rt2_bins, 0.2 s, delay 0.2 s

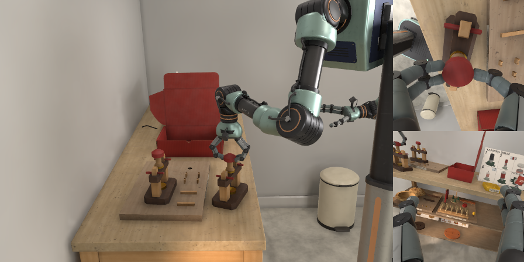R 296 -333 138, 66 75 -7, 74 -63 24, 126, tips 0 -75 146, 12 74 147, -12 74 147. L 320 337 151, 0 0 -100, 89 45 0, 38, tips 0 28 129, 12 -27 130, -12 -26 130. Base. Camera -486 1290 727, 67 -66 -35, -71 -70 -5

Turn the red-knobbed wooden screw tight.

0 128 128 128 128 128 128 0 128 128 128 128 128 128 128 128 128 133 124 150 131 117 128 141 128 133 134 128 123 134 128 123 134 128 128 128
